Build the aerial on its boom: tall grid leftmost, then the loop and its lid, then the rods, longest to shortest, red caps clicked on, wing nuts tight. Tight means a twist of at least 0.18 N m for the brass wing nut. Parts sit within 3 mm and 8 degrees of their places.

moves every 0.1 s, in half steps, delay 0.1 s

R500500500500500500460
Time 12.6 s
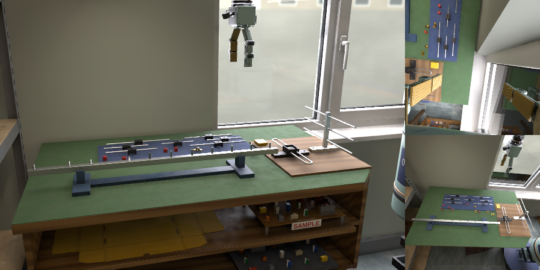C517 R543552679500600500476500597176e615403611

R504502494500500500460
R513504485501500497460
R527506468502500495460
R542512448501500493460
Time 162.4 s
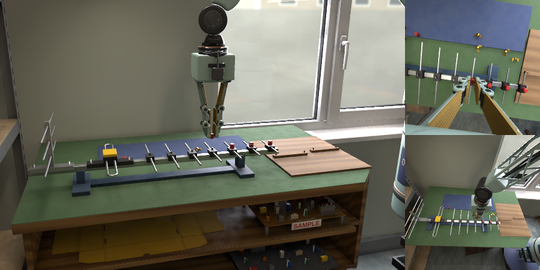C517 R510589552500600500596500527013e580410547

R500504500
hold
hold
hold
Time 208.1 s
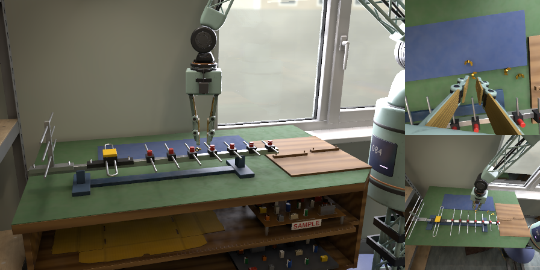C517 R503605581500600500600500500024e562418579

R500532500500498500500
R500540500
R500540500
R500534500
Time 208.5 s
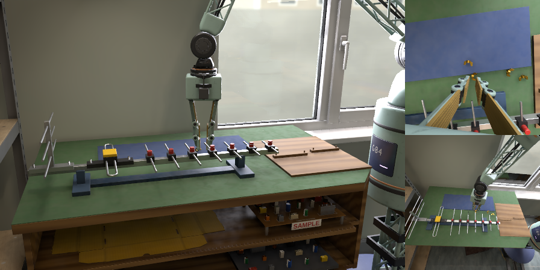C517 R503610581500600500600500501021e558422579

R500522500
R500514500
R500506500
R500502500
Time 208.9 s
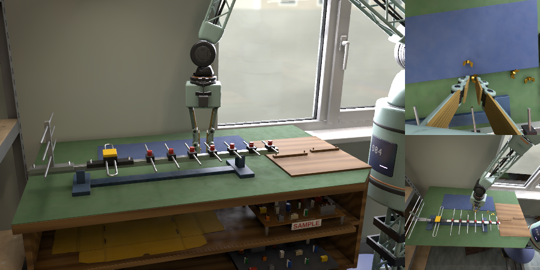C517 R503616581500600500600500501021e555426579

hold
hold
hold
hold
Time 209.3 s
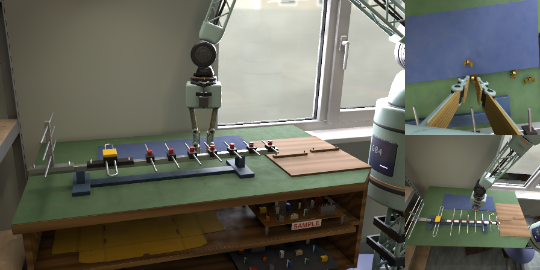C517 R503616581500600500600500501021e555426579

R500500500500500500479
hold
hold
hold
hold
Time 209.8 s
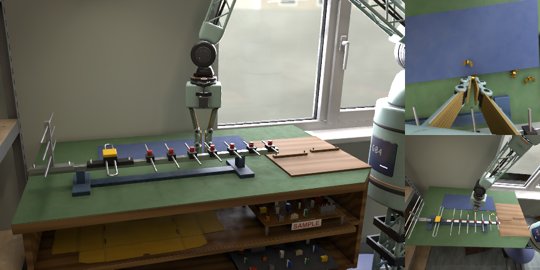C517 R503616581500600500600500501008e555426579

hold
R500494500
R498482501
R486468502
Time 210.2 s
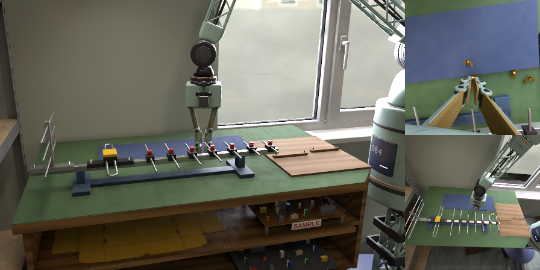C517 R503615581500600500600500501007e555426579

R468458506
R446466512
R426486516
R424510517
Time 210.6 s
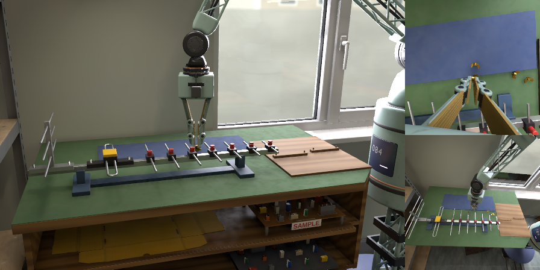C517 R495608583500600500600500501007e558423580

R440528512
R462530509
R482528504
R496518502
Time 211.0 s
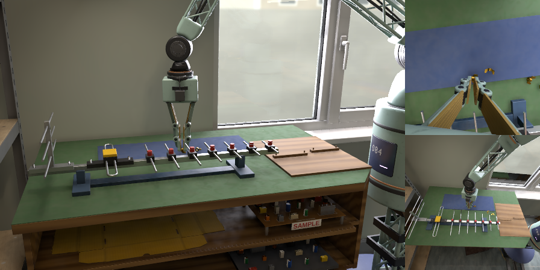C517 R484613585501600500600499501007e551431581

hold
hold
R500500500500500500514
hold
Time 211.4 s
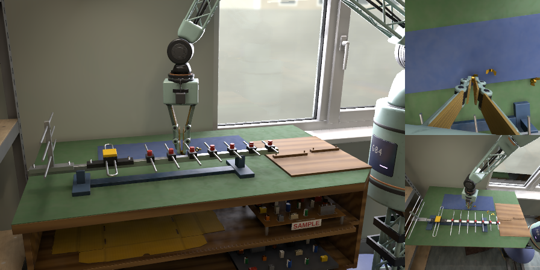C517 R484614585500600500600500501007e550432581

hold
hold
R500498500
R501488502
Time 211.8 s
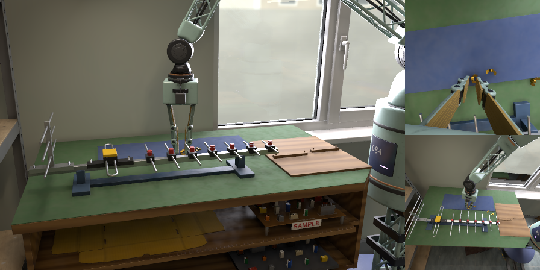C517 R484614585500600500600500501021e550432581

R501476502
R502468504500496500500
R503470503500490500500
R503480503500474500500
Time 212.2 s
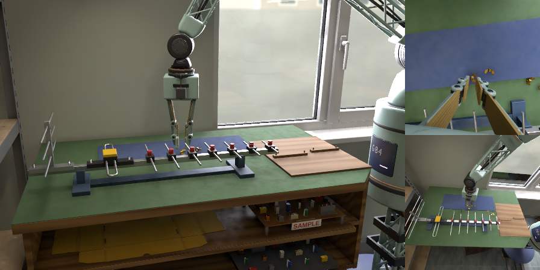C517 R484610586500600500600500502021e552429582

R501490502500458500500
R501496502499444498500
R501496502499436498500
R501494502500434500500
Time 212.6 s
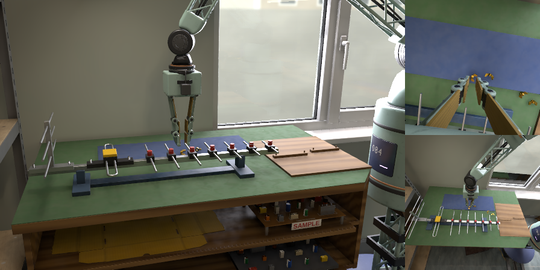C517 R484607586500600500594500535021e554427582

R501494502500434500500
R503494503500432500500
R502496504500432500500
R502496504500432500500
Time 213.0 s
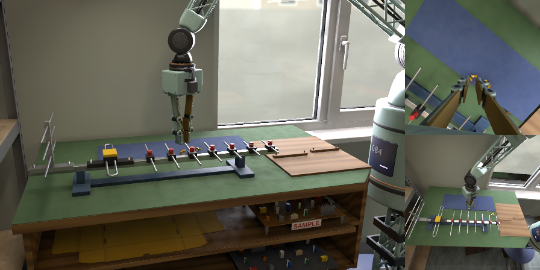C517 R485606587500600500565500576021e555426582

R501496502500434500500
R503496501500438500500
R501498502502446499500
R502498504501456502500
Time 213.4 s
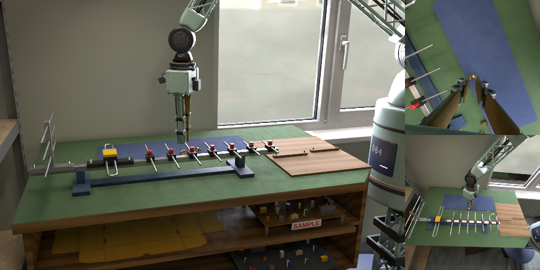C517 R485605587500600499529501596021e555426583

R501500502500466500500
R501498502500478500500
R499500498500486500500
R502500499
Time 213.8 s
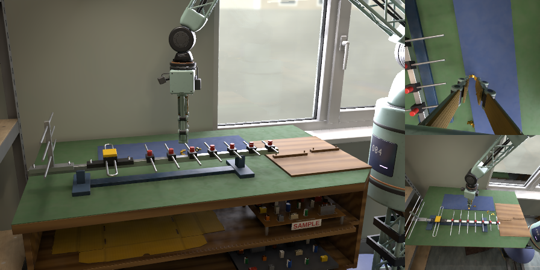C517 R485605587500600500501500600021e556425583

R500504500
hold
hold
hold
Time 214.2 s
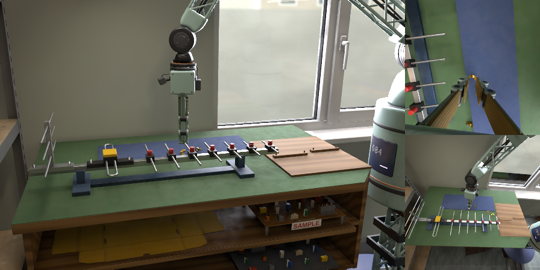C517 R485605587500600500499500600021e555426583

R500500500500500500524
hold
hold
hold
hold
